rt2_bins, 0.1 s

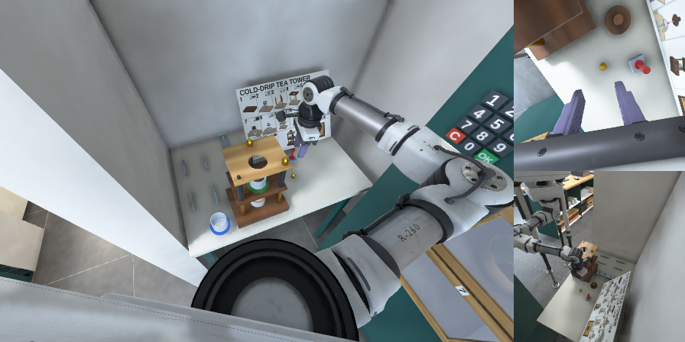R 739 -58 920, -2 5 -100, 96 29 -1, 42. Base. Head 9 54. Camera 242 12 1447, 58 10 -81, 16 -99 0

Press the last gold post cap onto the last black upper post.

0 129 128 110 125 128 122 158 128 128 128 128 128
